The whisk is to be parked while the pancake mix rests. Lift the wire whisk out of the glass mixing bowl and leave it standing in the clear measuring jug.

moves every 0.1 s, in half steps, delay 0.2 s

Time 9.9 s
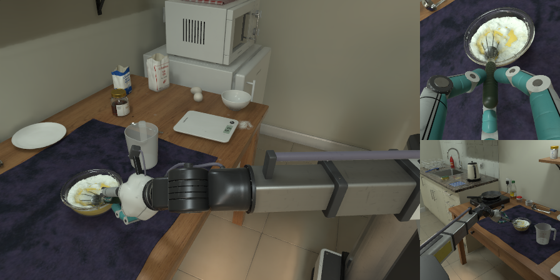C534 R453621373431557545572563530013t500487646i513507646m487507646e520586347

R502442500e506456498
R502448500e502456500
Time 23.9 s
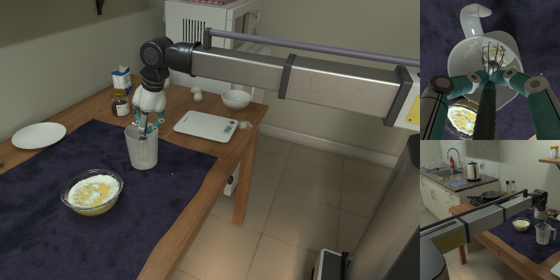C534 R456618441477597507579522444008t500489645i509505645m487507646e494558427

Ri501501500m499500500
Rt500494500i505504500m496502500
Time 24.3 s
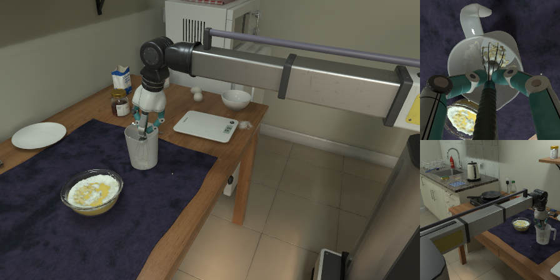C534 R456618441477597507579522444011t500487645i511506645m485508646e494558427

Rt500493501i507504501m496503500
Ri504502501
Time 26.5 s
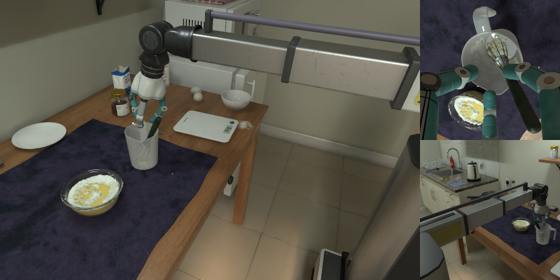C534 R456608441477597507579523444034t500475646i522513647m478512646e494548427

hold
hold
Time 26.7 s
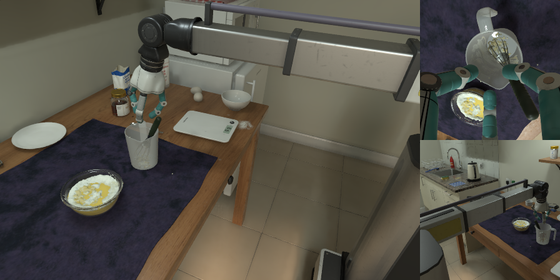C534 R456604441477597507579523444034t500475646i522513647m478512646e494545427

hold
R502496500504500504500t500497500i502501500m497502500
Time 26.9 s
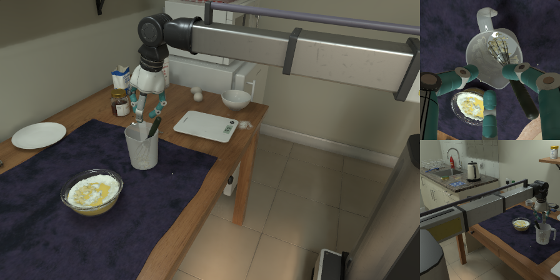C534 R456605441477597507579523444034t500475646i522513647m478512646e494545427

R504494498508500508500t500494500i505503500m494503500
R506488494511502515500t500491500i508504500m492505500
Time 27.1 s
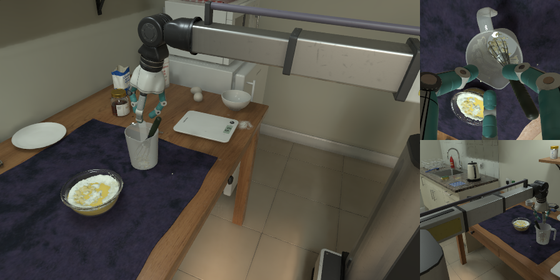C534 R456605441477597507579523444034t500475646i522513647m478512646e494545427

R508484494513502519500t500489500i510505500m491506500
R515480491515502521500t500489500i510506500m490506500
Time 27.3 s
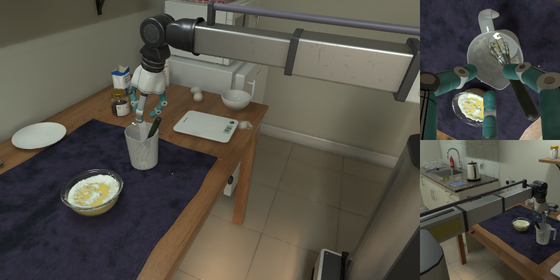C534 R457604441474596509579526444039t500473646i524514647m476514646e496545425

R519474487519502523500t500489500i510506500m490506500
R523470483519500525500t500489500i510506500m489506500
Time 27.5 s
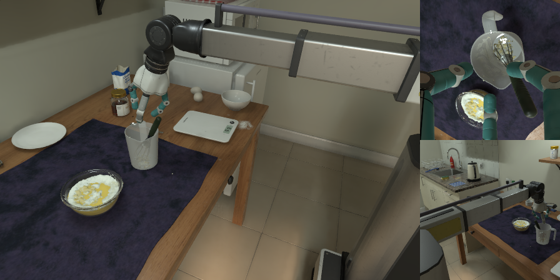C534 R457602440468594514576535445051t500466646i529517647m471517646e500545422

R529466482519500527500t500490500i509505500m491505500
R533462480519502527500
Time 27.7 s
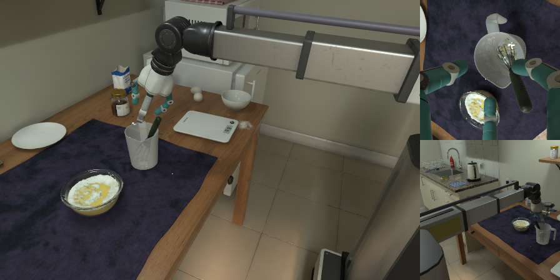C534 R459600439460589521572545447065t500459646i535520647m465520646e507545417

R537460476519502525500
R542458472521502525500
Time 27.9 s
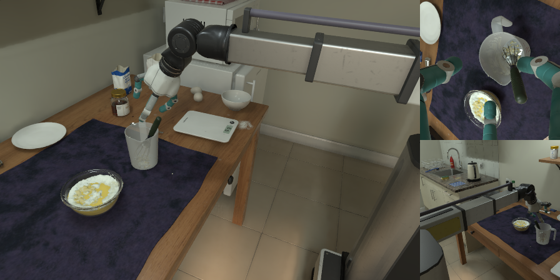C534 R462596438452583527568555451078t500453646i540523647m459524646e515545412

R544456470519502525500
R544458472517502523500
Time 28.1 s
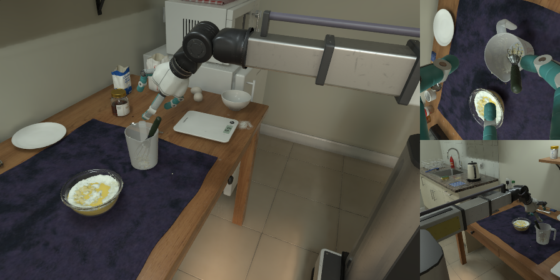C534 R465592435444576533561565455084t500450646i543525647m457525646e523545406

R537462476515502519500
R529470480511500515500
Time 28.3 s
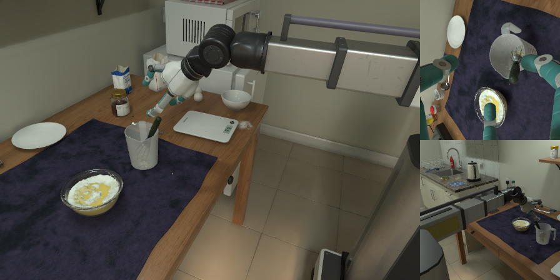C534 R470587432438568539555573459084t500449646i543525647m457525646e532545400

R523478485507500510500
R514486493506502506500
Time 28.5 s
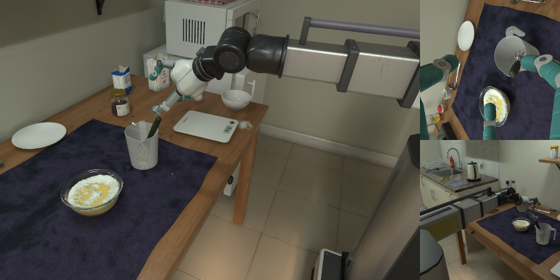C534 R474582429433561543549579463084t500449646i543525647m457525646e539545395

hold
R500500500500500500500
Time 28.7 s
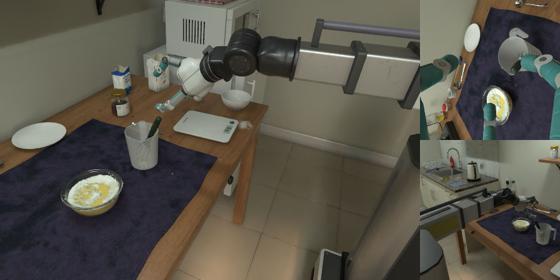C534 R477580428431557545546582466084t500449646i543525647m457525646e543545393

R498500500
hold
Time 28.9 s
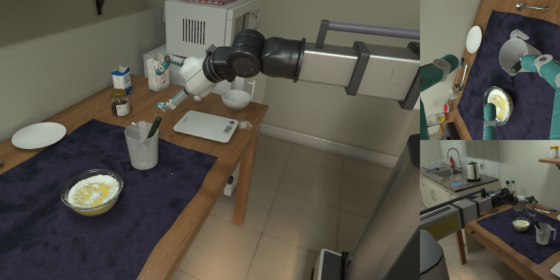C534 R477579427431556546545583467084t500449646i543525647m457525646e544545392

hold
hold
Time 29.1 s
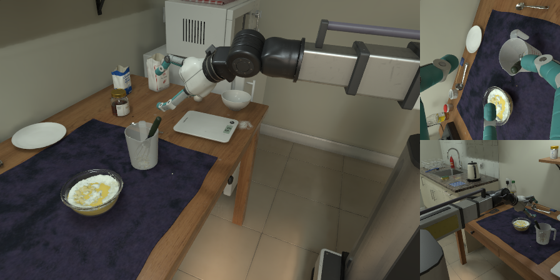C534 R477579427431556546545583466084t500449646i543525647m457525646e544545392

hold
hold
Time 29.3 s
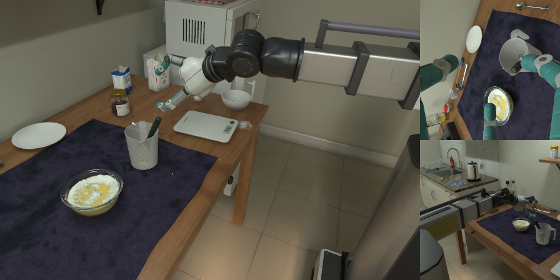C534 R477579427431556546545583466084t500449646i543525647m457525646e544545392

hold
hold
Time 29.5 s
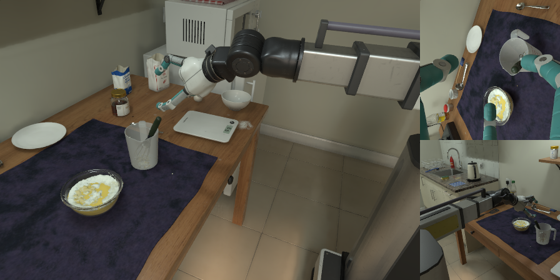C534 R477579427431556546545583466084t500449646i543525647m457525646e544545392

hold
hold
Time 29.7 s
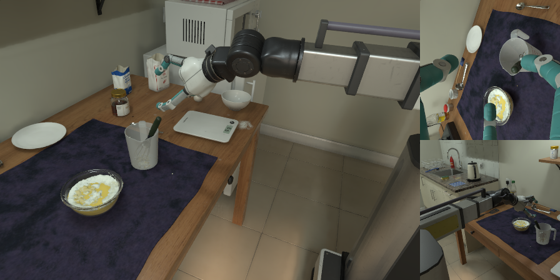C534 R477579427431556546545583466084t500449646i543525647m457525646e544545392

hold
hold
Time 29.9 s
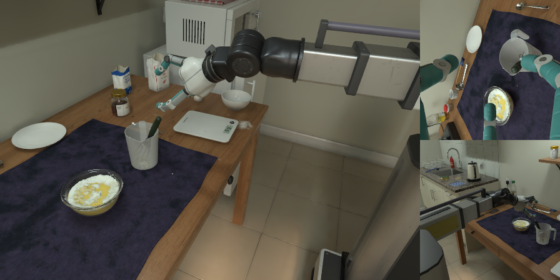C534 R477579427431556546545583466084t500449646i543525647m457525646e544545392

hold
hold
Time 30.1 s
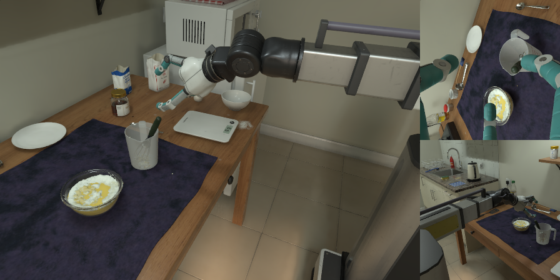C534 R477579427431556546545583466084t500449646i543525647m457525646e544545392

hold
hold
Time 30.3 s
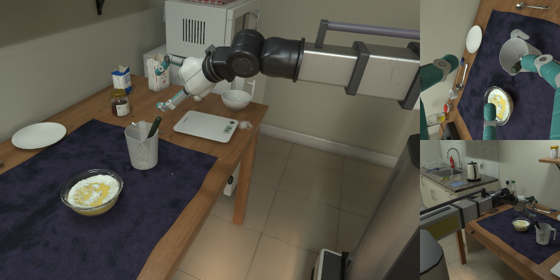C534 R477579427431556546545583466084t500449646i543525647m457525646e544545392

done
